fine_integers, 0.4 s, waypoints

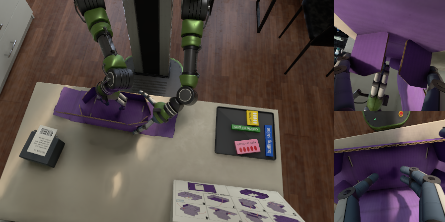R 466 -64 63, 2 5 -100, 7 100 5, 47, tips 0 -32 145, 12 32 146, -12 31 147. L 483 43 49, -10 -87 -48, 99 -4 -14, 126, tips 0 90 137, 12 -84 142, -12 -89 139. Base. Camera 879 194 1034, -39 -3 -92, -12 99 2
46574,-6372,6307,1064,31163,719,4670,0,-3247,14505,1151,3151,14643,-1152,3114,14652,48348,4340,4897,15733,16441,-10805,12610,0,9019,13716,1151,-8436,14207,-1152,-8900,13931,0,0,0

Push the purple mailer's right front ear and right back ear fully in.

46746,-6888,6612,1767,31062,1021,4659,0,-3287,14515,1152,3179,14636,-1151,3101,14660,48221,4210,4576,15830,16305,-10759,12610,-100,7543,14527,1151,-7096,14840,-1052,-7471,14645,5,-1,1
